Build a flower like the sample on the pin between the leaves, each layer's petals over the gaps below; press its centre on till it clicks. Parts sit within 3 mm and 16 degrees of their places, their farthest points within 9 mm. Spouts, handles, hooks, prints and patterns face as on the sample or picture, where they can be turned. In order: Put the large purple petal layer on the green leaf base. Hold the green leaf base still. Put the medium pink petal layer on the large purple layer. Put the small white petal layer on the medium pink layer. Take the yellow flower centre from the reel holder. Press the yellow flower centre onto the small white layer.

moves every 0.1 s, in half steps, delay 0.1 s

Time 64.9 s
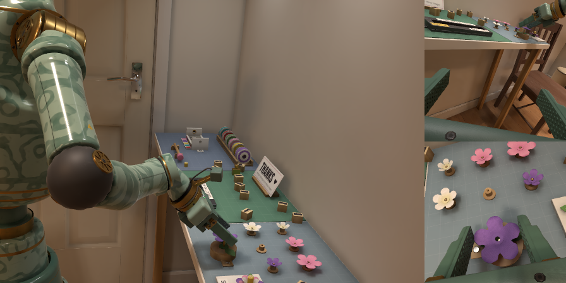C518 R520624476572568517523500403056e457564402 L436633560584512447448492415110e325594581

R500500498500500500500
hold
hold
R500502500
R500504500
R500510500
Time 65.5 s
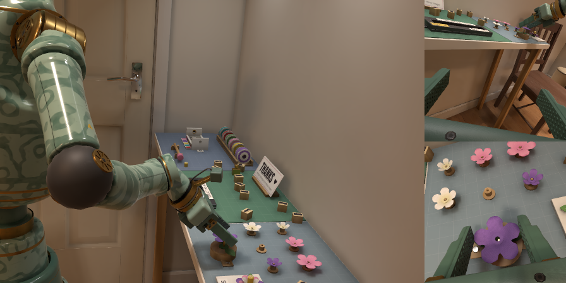C518 R520624476572568517523500403056e457564402 L436633560584512447448492415110e325594581

R500514500
R498518500
R498516500
R500512500
R500506500
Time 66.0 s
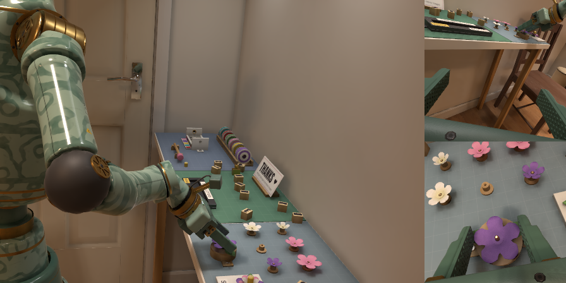C518 R520628476572568517523500403056e456566403 L436633560584512447448492415110e325594581

R500502500
hold
hold
R500500500500500500510
hold
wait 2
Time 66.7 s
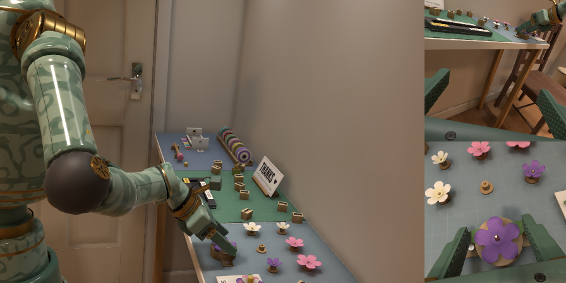C518 R520629476572568517523500403066e456566403 L436633560584512447448492415110e325594581

R500498500
R500494500
R500486500
R500476500
R513476505500504500494
R535484510500508500500
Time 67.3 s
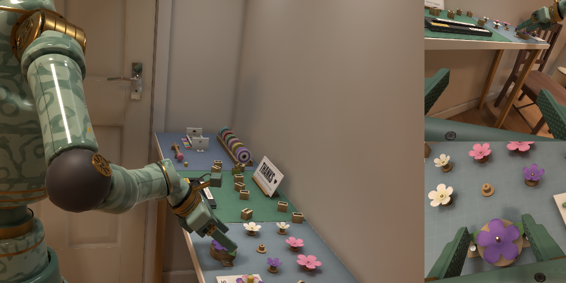C518 R520626476572568517523500403066e457565403 L436633560584512447448492415110e325594581

R562492517500512498500
R586498521500516498500
R599500526500518498500
R604498529500520498500
R603500527500520498500
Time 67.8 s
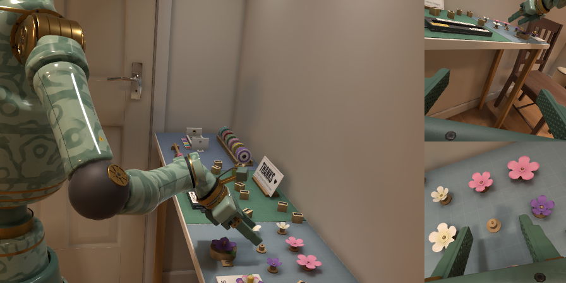C518 R538624480574567508511500401060e463574413 L436633560584512448448492415110e325594581

R597502525500518498500
R577508521500516498500
R552518515500510500500
R527524508500506500500
R510526502
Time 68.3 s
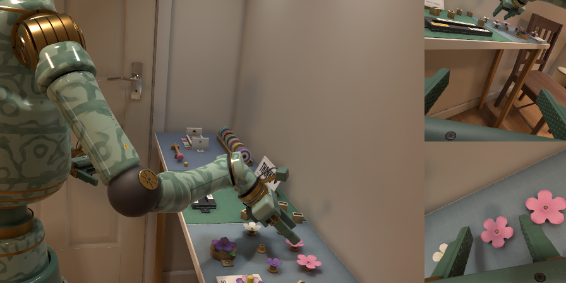C518 R559625486575566498497500400060e473581433 L436633560584512448448492415110e325594581

R500520498500500498500
R499512498
hold
hold
hold
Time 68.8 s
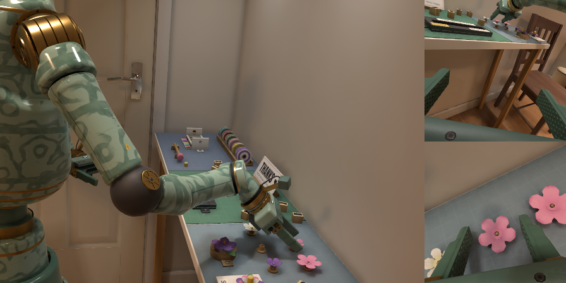C518 R562630486575566496495500400060e473582435 L436633560584512447448492415110e325594581

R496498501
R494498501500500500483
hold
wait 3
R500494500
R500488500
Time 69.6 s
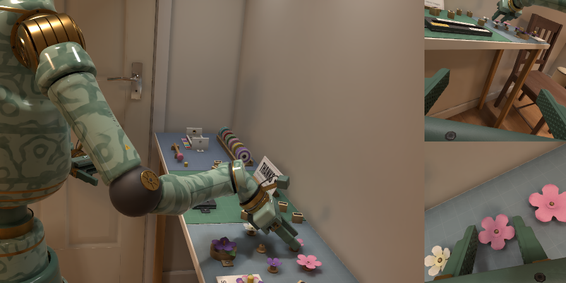C518 R561630486575566497495500400044e472582435 L436633560584512447448492415110e325594581

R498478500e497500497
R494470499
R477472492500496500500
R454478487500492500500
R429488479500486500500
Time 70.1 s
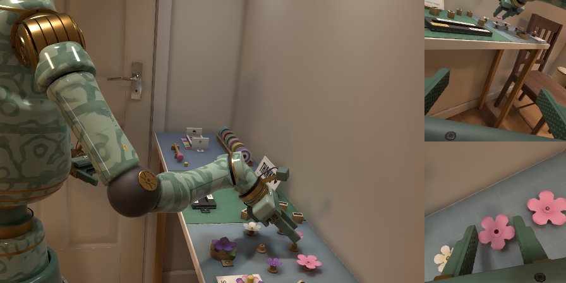C518 R559625486575566497496500400044e471582432 L436633560584512447448492415110e325594581

R408496474500482500500
R397498473500480500500
R394500472500480500500
R395500473500480500500
R403500475500482500500e464448438
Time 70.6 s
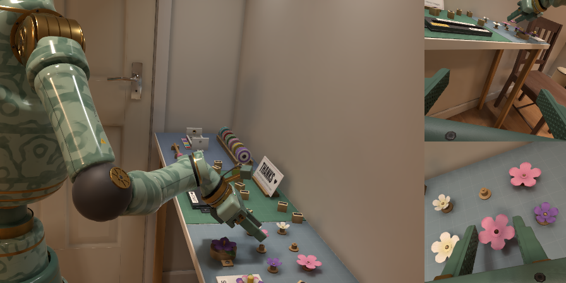C518 R538623480575566508510500401044e461573412 L436633560584512447448492415110e325594581

R425500480500486500500
R447502487500490500500
R475500494
R492500498
hold
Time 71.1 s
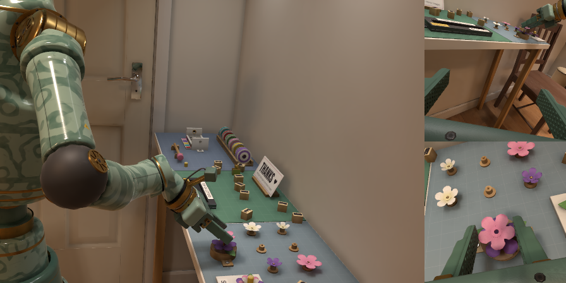C518 R518623475573566518523500403044e455563401 L436633560584512447448492415110e325594581

hold
R499502498500498500500
R499504498
R500508500500498500500
R500512500
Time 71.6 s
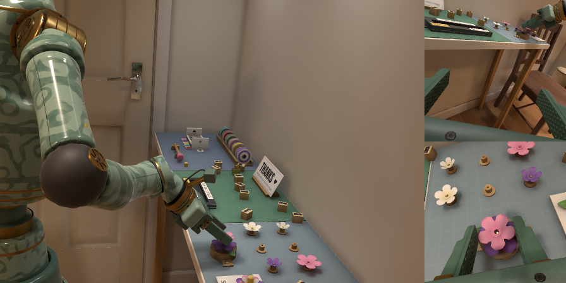C518 R518624475573566518524500403044e455563401 L436633560584512447448492415110e325594581

R500514500
R498516500
R500512500
R500504500
hold
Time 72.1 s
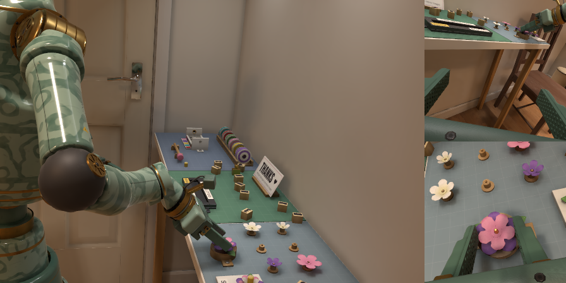C518 R518627475573566519524500403044e454565402 L436633560584512447448492415110e325594581

hold
hold
R500500500500500500510
hold
hold
hold
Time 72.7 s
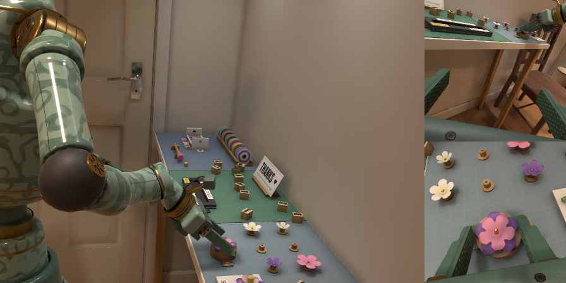C518 R518627475573566519524500403054e454565402 L436633560584512447448492415110e325594581

R500498500
R500494500
R500488500
R500480500
R510480509500500500493
R528490521500502500500
